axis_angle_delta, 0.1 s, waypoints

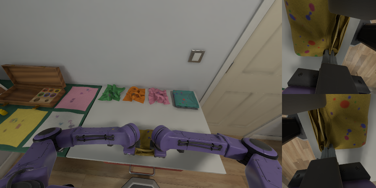R 316 -63 834, 6 0 -100, 100 2 6, 4. L 313 76 834, 6 0 -100, -100 -1 -6, 5. Base. Head 6 46. Camera 132 8 1454, 69 7 -72, 10 -100 0

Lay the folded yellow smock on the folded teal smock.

right position: 2.5 0.0 5.1; rotation: -0.15 0.95 -0.26 0.5; gripper: 0.0
left position: 2.7 0.0 5.1; rotation: 0.18 0.88 0.44 0.7; gripper: 0.0
base: 0.0 0.0 0.0
head: 0.9 0.6
